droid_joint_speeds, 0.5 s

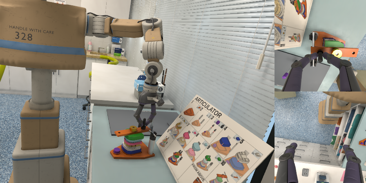R joints 143 28 -98 117 -84 49 89, 285 -196 424, 0 0 -100, 0 100 0, 126, tips 0 -74 146, 0 74 147. L joints 102 48 -125 80 -65 12 -131, 422 433 135, 0 0 -100, 28 -96 0, 11, tips 0 14 145, 0 -14 145. Torso joints 674. Base. Camera 1106 102 509, -88 36 -30, 33 93 15

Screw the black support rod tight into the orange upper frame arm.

[0.00, 0.00, 0.00, 0.00, 0.00, 0.00, 0.00, 0.00, 0.000, 0.000, 0.000, 0.000, 0.000, 0.000, -0.22, 0.07, 0.43, -0.06, -0.25, -0.18, 2.06, 0.91, 0.000, 0.000, 0.000, 0.000, 0.000, 0.000, 0.000, 0.000, 0.000, 0.000]
